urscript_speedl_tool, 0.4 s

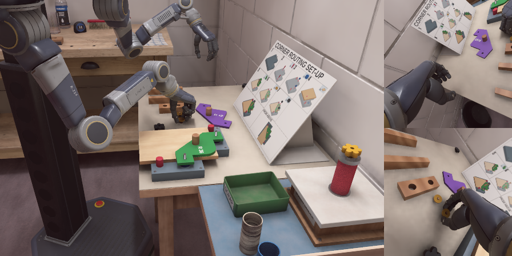R -29 553 1056, 0 100 -1, 78 1 63, 20, tips 15 28 125, 24 62 126, 6 63 126, -10 40 66, -21 39 59. L 60 420 1386, 0 100 0, -81 1 59, 37, tips 15 -21 124, 21 -73 125, 4 -73 125, -13 -73 122, -28 -75 109. Base. Camera 572, 1 49 87, 100 -2 0

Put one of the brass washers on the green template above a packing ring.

speedl(in_tool([0.001, 0.001, -0.007, 0.00, 0.00, 0.02]), a=5) # right
rq_move(242) # right
set_thumb([0.000, 0.000, -0.002]) # right
set_index([0.000, 0.000, 0.000]) # right
set_middle([0.000, 0.000, 0.000]) # right
set_ring([0.000, 0.000, -0.009]) # right
set_little([0.001, 0.000, -0.006]) # right
speedl(in_tool([0.000, 0.000, 0.000, 0.00, 0.00, 0.00]), a=5) # left
rq_move(156) # left
set_thumb([0.000, 0.000, 0.000]) # left
set_index([0.000, 0.000, 0.000]) # left
set_middle([0.000, 0.000, 0.000]) # left
set_ring([0.000, 0.000, 0.000]) # left
set_little([0.000, 0.000, 0.000]) # left
set_base([0.000, 0.000, 0.000])
